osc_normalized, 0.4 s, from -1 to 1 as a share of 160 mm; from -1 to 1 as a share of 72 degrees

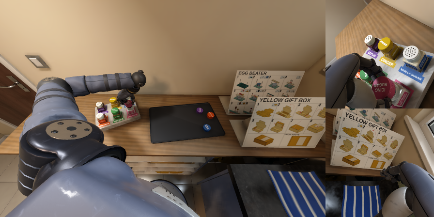R 379 -381 370, 0 0 -100, 100 0 0, 96, tips 15 -12 123, 21 106 124, 4 106 125, -13 107 122, -28 104 102. L 383 482 127, 1 0 -100, 46 -89 0, 37, tips 15 -20 124, 24 -72 125, 6 -72 125, -10 -43 56, -22 -42 51. Base. Head 34 50. Camera 114 42 635, 53 35 -77, 55 -83 0

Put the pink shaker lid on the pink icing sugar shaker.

[0.000, 0.000, 0.000, 0.000, 0.000, 0.000, -1.00, 0.000, 0.000, 0.000, 0.000, 0.000, 0.000, 0.000, 0.000, 0.000, 0.000, 0.000, 0.000, 0.000, 0.000, 0.000, -0.011, 0.002, -0.037, 0.000, 0.000, 0.000, 0.53, -0.007, 0.000, -0.006, 0.000, 0.000, 0.000, 0.000, 0.000, 0.000, 0.000, 0.000, 0.000, 0.000, 0.000, 0.000, 0.000, 0.000, 0.000, 0.000, 0.000]
